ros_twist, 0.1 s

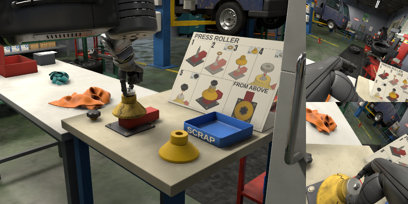R 544 -22 125, 0 0 -100, 83 55 0, 21, tips 13 16 104, 13 63 105, 5 36 58, -8 34 52, -17 33 47. L 480 271 373, 49 -73 -47, -84 -55 -2, 81, tips 13 10 103, 18 -89 104, 3 -89 105, -11 -90 102, -24 -88 86. Base. Camera 2 -864 427, 57 75 -32, 79 -61 -1

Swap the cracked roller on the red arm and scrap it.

right_twist: {linear: {x: -0.008, y: 0.003, z: 0.061}, angular: {x: 0.00, y: 0.00, z: 0.00}}
right_gripper: {position: 0.006}
right_thumb: {thumb_x: 0.000, thumb_y: 0.000, thumb_z: 0.000}
right_index: {index_x: 0.000, index_y: 0.000, index_z: 0.000}
right_middle: {middle_x: 0.000, middle_y: 0.000, middle_z: 0.000}
right_ring: {ring_x: 0.000, ring_y: 0.001, ring_z: -0.011}
right_little: {little_x: -0.005, little_y: 0.001, little_z: -0.019}
left_twist: {linear: {x: 0.000, y: 0.000, z: 0.000}, angular: {x: 0.00, y: 0.00, z: 0.00}}
left_gripper: {position: 0.081}
left_thumb: {thumb_x: 0.000, thumb_y: 0.000, thumb_z: 0.000}
left_index: {index_x: 0.000, index_y: 0.000, index_z: 0.000}
left_middle: {middle_x: 0.000, middle_y: 0.000, middle_z: 0.000}
left_ring: {ring_x: 0.000, ring_y: 0.000, ring_z: 0.000}
left_little: {little_x: 0.000, little_y: 0.000, little_z: 0.000}
cmd_vel: {linear: {x: 0.000, y: 0.000}, angular: {z: 0.00}}
